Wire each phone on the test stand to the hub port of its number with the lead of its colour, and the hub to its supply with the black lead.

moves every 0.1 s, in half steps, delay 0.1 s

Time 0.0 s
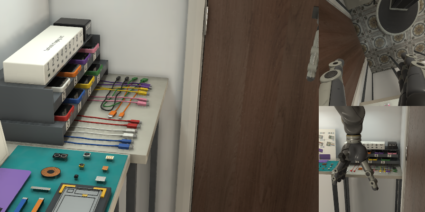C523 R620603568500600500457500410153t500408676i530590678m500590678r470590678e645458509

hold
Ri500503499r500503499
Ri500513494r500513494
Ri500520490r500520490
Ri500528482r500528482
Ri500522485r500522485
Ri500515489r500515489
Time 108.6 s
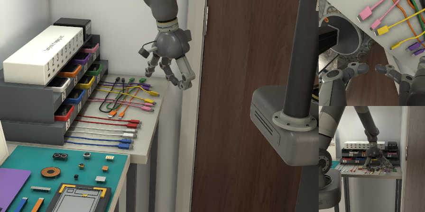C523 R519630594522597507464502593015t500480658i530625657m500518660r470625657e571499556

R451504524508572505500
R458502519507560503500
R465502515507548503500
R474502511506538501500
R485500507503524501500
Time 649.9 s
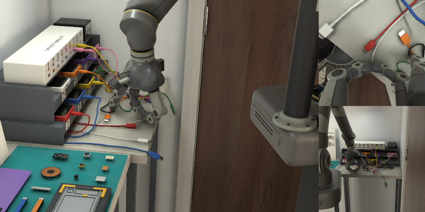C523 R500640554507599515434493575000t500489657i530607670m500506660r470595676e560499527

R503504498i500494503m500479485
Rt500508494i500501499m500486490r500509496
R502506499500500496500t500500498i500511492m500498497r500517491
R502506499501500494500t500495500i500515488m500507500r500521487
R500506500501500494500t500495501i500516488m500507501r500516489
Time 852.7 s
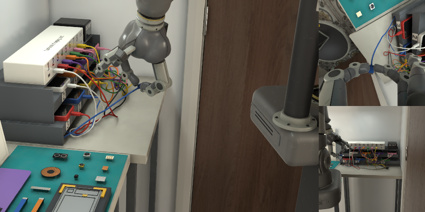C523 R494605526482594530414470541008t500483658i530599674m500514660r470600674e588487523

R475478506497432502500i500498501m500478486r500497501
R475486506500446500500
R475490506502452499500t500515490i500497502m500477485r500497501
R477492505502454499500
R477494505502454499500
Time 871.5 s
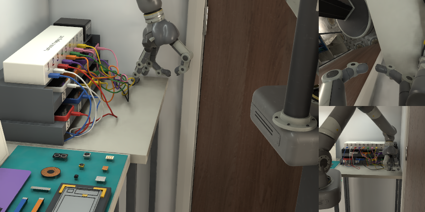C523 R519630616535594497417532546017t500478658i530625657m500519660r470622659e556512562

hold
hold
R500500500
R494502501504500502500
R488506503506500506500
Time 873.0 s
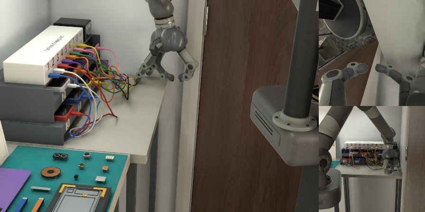C523 R523635616523597504417518553017t500478658i530626655m500519660r470622659e562506559

R529504475502512503500i500497503
R523504473501512502500i500497503
R519502474500510500500i500499501
R516500476500508500500i500500499
R512500481500506500500i500501499
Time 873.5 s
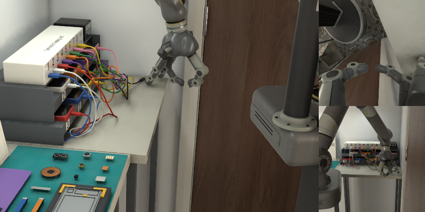C523 R530636609522598503423515562017t500478658i530624658m500519660r470622659e566502555

R508498486500504500500
R499488503500498500500i500504496
R492478517500492500500i500503497
R477480527500484500500i500503497
R463488531501478502500i500504496e484512505
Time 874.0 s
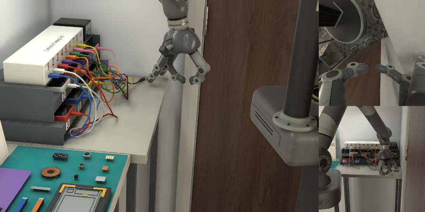C523 R528633611521598504420515558017t500478658i530622660m500519660r470622659e567501555

R452494533501472502500i500504496
R446498534501468502500
R441502534502468503500
R439502531503472505500
R441504523502478503500
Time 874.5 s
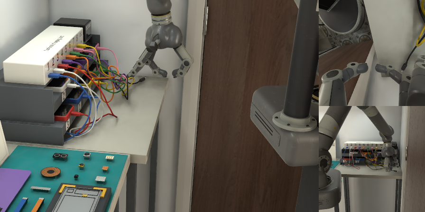C523 R512632620517598510407512534017t500478658i530622660m500519660r470622659e561507559

R447508517502482503500
R454512513502488503500
R465516508502492503500
R482520504
R494520501
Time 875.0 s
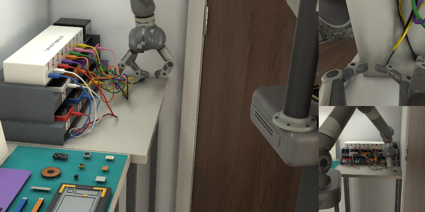C523 R501636623514598513403511524017t500478658i530622659m500519660r470622659e556513562

R500512500i500505495
R503504501i500505495
R513500501500502500500i500504496
R523500502500504500500i500502498
R531498504500504500500
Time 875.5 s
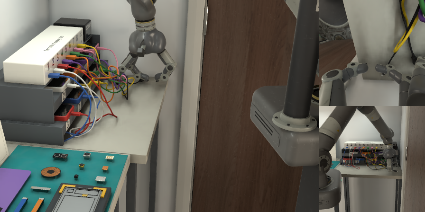C523 R504638623514598513404510525017t500478658i530623659m500519660r470622659e556512562

R537500503500506500500
R538500500500508500500
R536498497500508500500i500498501
R530500495499506498500i500505496
R521498496500504500500i500503497
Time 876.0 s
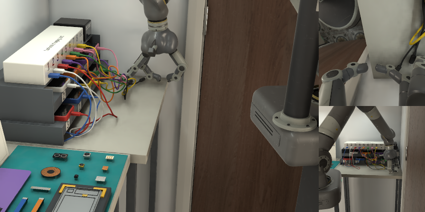C523 R513637623514598512405510531017t500478658i530619662m500519660r470622659e561509562

R508490495500504500500
R496482493501506502500i500505495
R483480492504510507500i500503497
R476482492508516509500
R476488492511516510500
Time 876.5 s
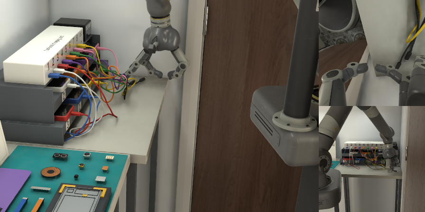C523 R511633621511598514408504539017t500478658i530620661m500519660r470622659e562506558

R477496493511514510500i500503497
R486498497506508506500i500503497
hold
Ri500503497
Ri500503497
R499500498501502502500i500503497
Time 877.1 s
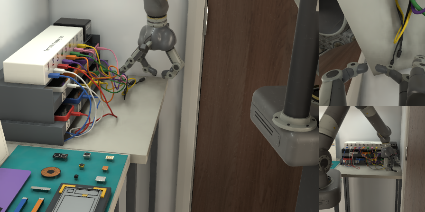C523 R508633620508598518411498545017t500478658i530617664m500519660r470622659e562505556

R493498497502504503500i500504496
R489498497505506504500
R492498498i500506495
R498500497501502502500
R500500500
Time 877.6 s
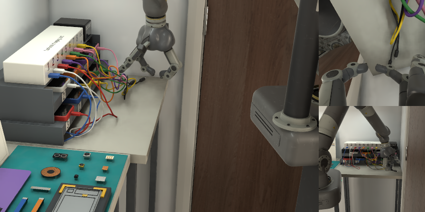C523 R506633620506598520413495548017t500478658i530616664m500519660r470622659e562505554

Ri500505496
Ri500505496
Ri500505496
Ri500505496
hold
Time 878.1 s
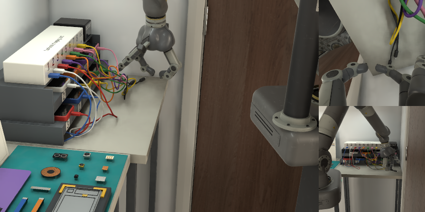C523 R506633620506598520413495549017t500478658i530622659m500519660r470622659e562505554

R502500499500502500500
R504498488498516497500i500502498
R505494473495530492500
R505494464493542488500
R508494460490550488500
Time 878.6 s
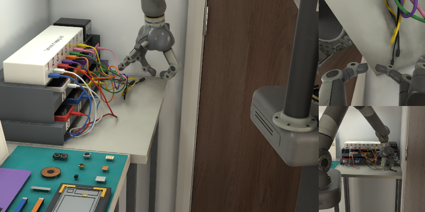C523 R507632616512598516422500562017t500478658i530623659m500519660r470622659e559506553

R505496464486554490500
R502500473486554490500
R498508485487548491500
R495516492490536495500
R499520498493520497500
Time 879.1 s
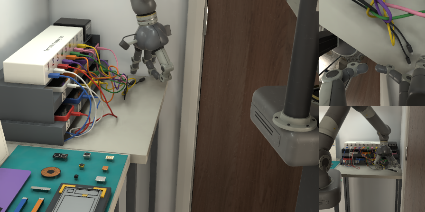C523 R508632608525597497460513591017t500478658i530623659m500519660r470622659e552512555

R501520502497508499500
R501512502
R503504501
R511500498
R517498497500498500500
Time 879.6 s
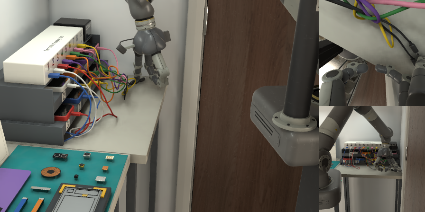C523 R508636608525597493465515593017t500478658i530623659m500519660r470622659e552513557

R522498498500496500500i500502498
R528500496500494500500i500503497
R533500496500494500500e511484488
R533500493500494500500
R534500490500494500500
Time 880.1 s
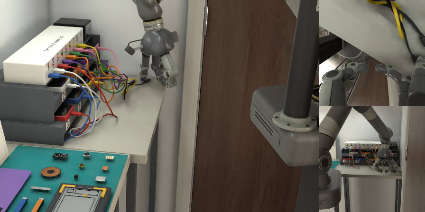C523 R516636607525597494461515591017t500478658i530623659m500519660r470622659e555509555

R535500492500492500500
R531498493500494500500
R525500491500494500500
R519500493
R515500493499496498500
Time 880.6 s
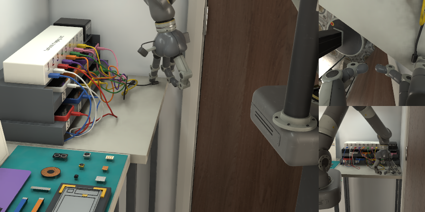C523 R524636605525597496456515588017t500478658i530623659m500519660r470622659e560505553

R508500497
hold
hold
hold
hold
R497492502t500501500i500502498m500498499r500502498
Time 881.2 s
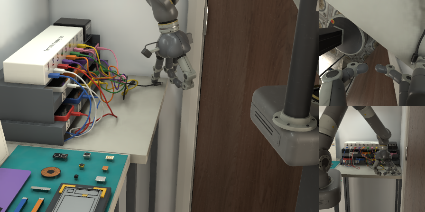C523 R525636604526597496455516588017t500478658i530623659m500519660r470622659e560505553

R493486507503498501500t500503499i500499500m500495498r500500499
R490480514507488503500t500505498i500496504m500492496r500496503
R488478519509480506500t500505497i500493506m500492496r500493506
R480486524510474508500t500500501i500505496m500502502r500506494
R469498529509470506500m500505503r500511491
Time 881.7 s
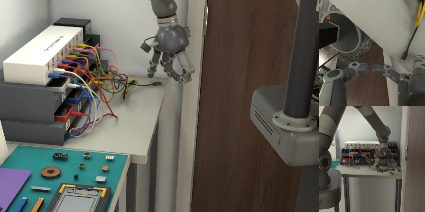C523 R522631609521598505443508581006t500483656i530617663m500511657r470616665e562503551

R461504532509466506500t500498502r500509492
R461504532510466508500i500504496
R464502532508468509500i500502498
R466504528507468507500
R471508525506470506500
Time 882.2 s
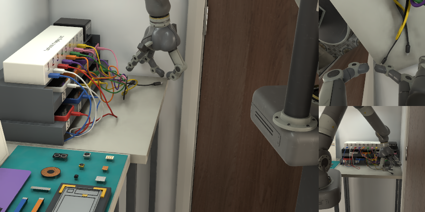C523 R511632617512598517420499560013t500481658i530624657m500517660r470624657e561504553

R476506522503476505500
R480502517503482505500
R487502513503486505500
R494502506
hold
